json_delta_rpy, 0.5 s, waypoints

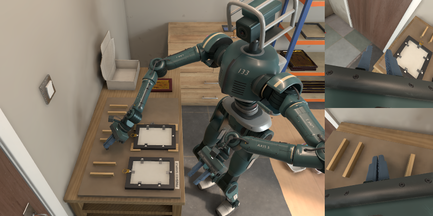R 725 -158 908, 79 -2 -62, -2 -100 0, 2. L 495 271 1037, 82 0 -57, 0 -100 1, 30. Base. Camera 832 671 1870, -34 -66 -67, -88 47 -2

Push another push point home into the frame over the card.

{"right": {"position": {"x": -94.6, "y": 0.1, "z": 14.1}, "rotation": {"roll": 0.2, "pitch": -0.1, "yaw": 31.3}, "grip": 0.00}, "left": {"position": {"x": -0.3, "y": -0.7, "z": 0.4}}, "base": {"forward": 0.0, "left": 0.1, "turn_left": 0.0}}
